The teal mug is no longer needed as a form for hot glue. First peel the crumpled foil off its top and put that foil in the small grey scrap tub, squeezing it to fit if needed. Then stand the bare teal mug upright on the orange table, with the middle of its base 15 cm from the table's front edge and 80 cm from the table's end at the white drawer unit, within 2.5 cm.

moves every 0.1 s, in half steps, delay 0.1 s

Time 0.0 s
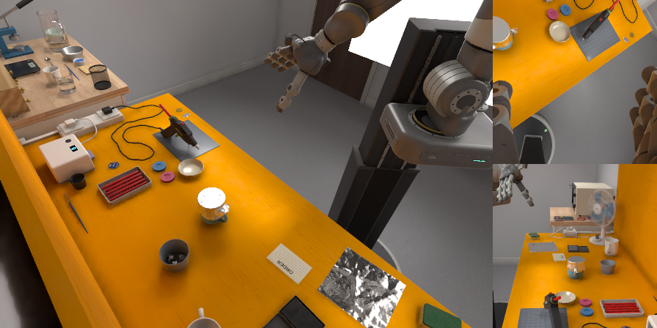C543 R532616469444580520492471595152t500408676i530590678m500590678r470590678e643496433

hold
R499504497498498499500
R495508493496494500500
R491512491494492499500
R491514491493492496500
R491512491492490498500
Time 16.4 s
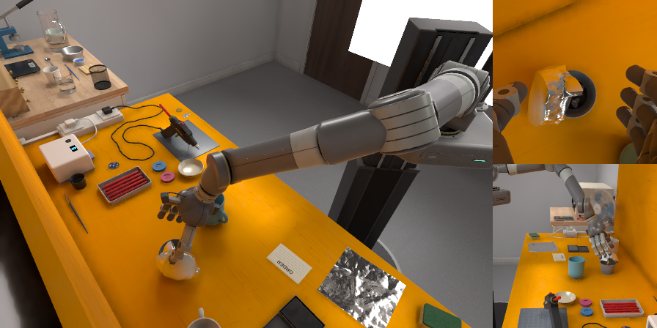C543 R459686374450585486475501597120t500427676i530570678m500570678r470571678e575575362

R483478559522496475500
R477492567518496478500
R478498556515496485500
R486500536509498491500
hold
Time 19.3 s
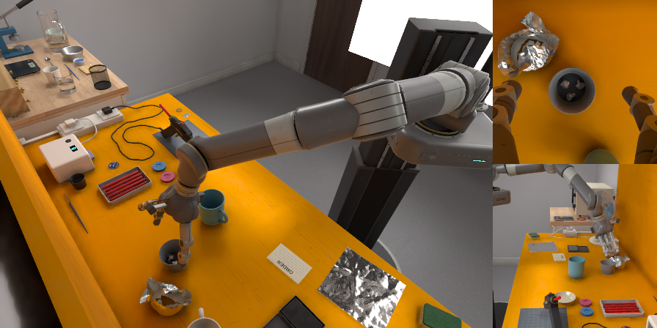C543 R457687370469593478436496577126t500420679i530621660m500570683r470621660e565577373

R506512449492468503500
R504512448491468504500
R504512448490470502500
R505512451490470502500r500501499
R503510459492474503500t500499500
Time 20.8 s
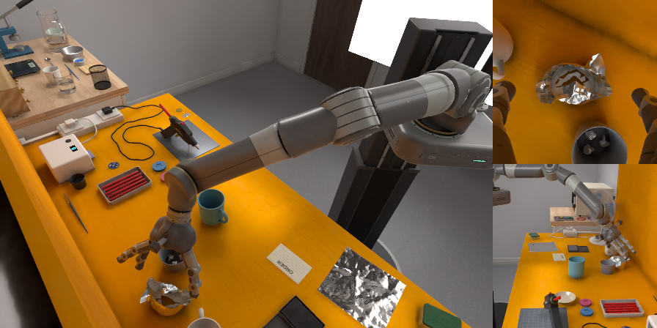C543 R458697347481588456408500540150t500412676i530624657m500585678r470623659e558588381

R497560489
R497558489
R495552493
R496540495
R499520497
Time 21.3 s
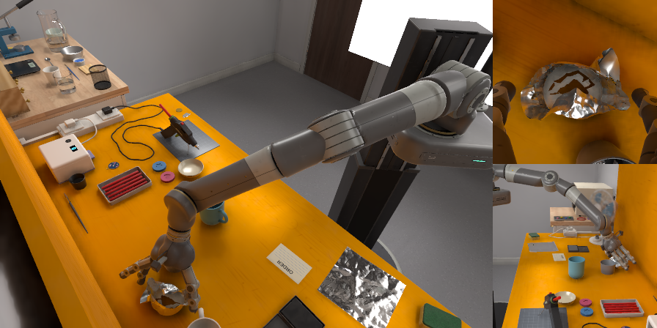C543 R457713344481588456408500540150t500412676i530624657m500585678r470623659e556604385

hold
hold
R500500500
hold
Rt500505500m500495500r500502498
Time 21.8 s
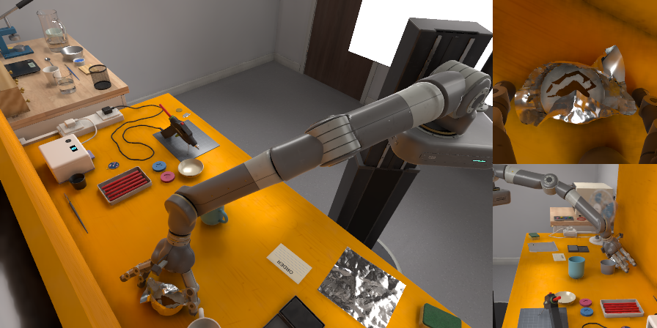C543 R457715343480588456408500540150t500412676i530624657m500585678r470623659e556606386

hold
Rt500505500m500495500
Rt500503500m500495500
Rt500503500m500495500
Rm500495500
Rt500503500m500496500
Rt500503500m500496500
Rt500503500m500495500
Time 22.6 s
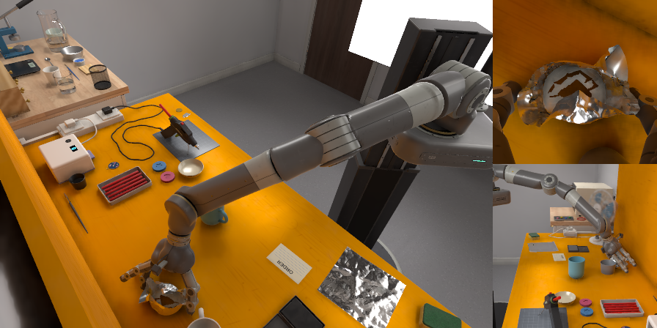C543 R457716343480588456408500540129t500421676i530624657m500573678r470622660e556606386

Rt500503500m500495500
Rt500504500m500495500
Rm500495500
Rt500504500m500495500
Rt500503500m500495500
Rt500504499m500495500
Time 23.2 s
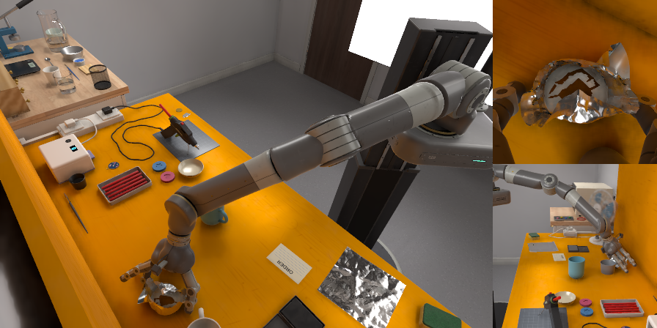C543 R457716343480588456408500540117t500426676i530624657m500566678r470622660e556606386

Rt500504499m500495500
Rt500504499m500495500
Rt500504500m500495500
Rt500504500m500495500
Rt500505500m500495500
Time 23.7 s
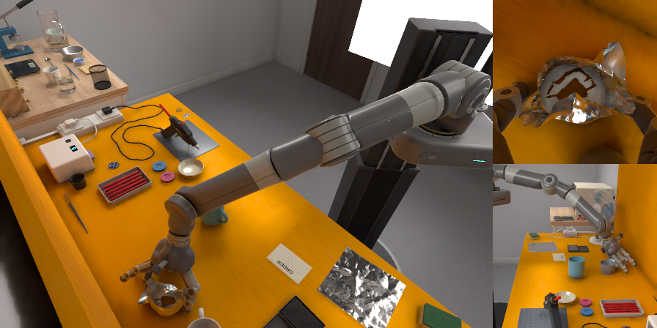C543 R457716343480588456408500540105t500431676i530624657m500559678r470622660e556606386

Rt500505500m500495500
Rt500505500m500495500
Rt500505500m500495500
Rt500505500m500495500
Rt500505500m500495500
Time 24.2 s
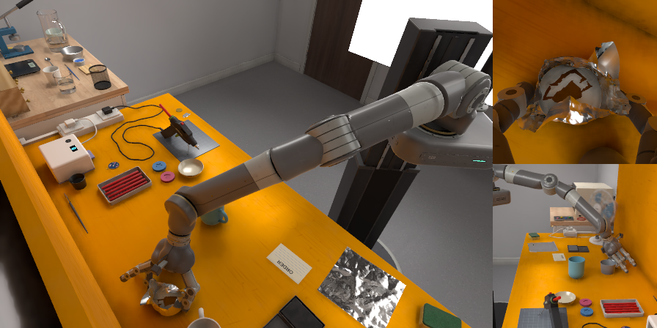C543 R457716343480588456408500540092t500437676i530624657m500552678r470622660e556606386

Rt500505500m500495500
Rt500505500m500495500
Rt500504500m500495500
Rt500505500m500495500
Rt500505500m500495500
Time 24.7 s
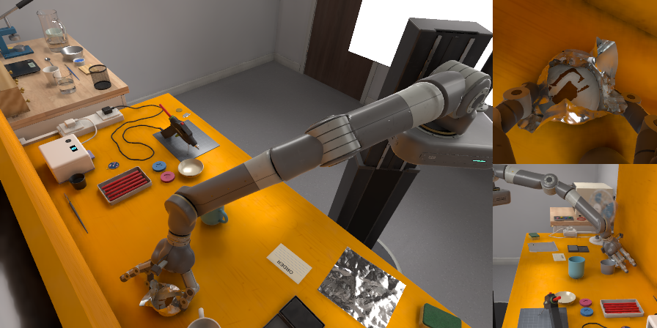C543 R457716343480588456408500540079t500443676i530624657m500546678r470622660e556606386

Rt500505500m500495500
Rt500505500m500495500
Rt500505500m500495500
Rt500505500m500495500
Rt500505500m500495500
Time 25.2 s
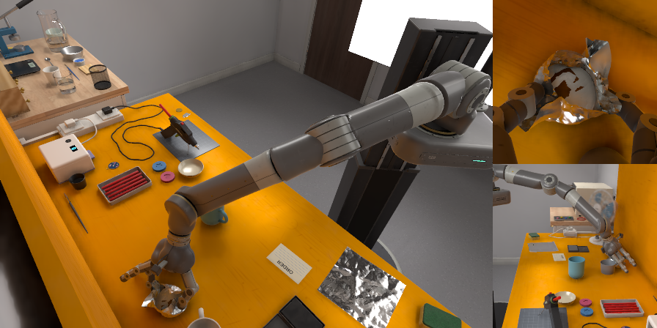C543 R457716343480588456408500540066t500450676i530624657m500539678r470622660e556606386

Rt500505500m500495500
Rt500505500m500495500
Rt500505500m500495500
Rt500505500m500495500
Rt500505500m500495500
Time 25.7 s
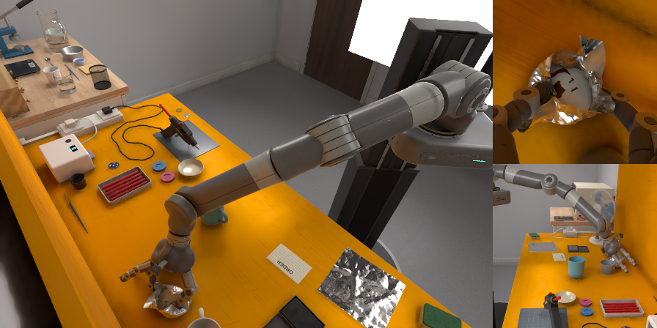C543 R457716343480588456408500540053t500456676i530624657m500532678r470622660e556606386

Rt500505500m500495500
Rt500505500m500495500
Rt500505500m500495500
Rt500505500m500495500
Rt500505500m500495500
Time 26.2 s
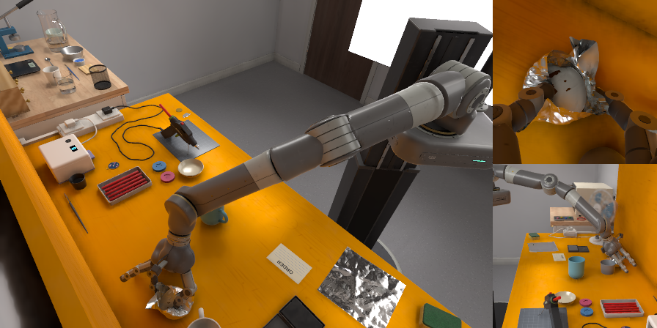C543 R457716343480588456408500540039t500462676i530624657m500525678r470622660e556606386

Rt500505500m500495500
Rt500505500m500495500
Rt500505500m500495500
Rt500505500m500495500
Rt500505500m500495500
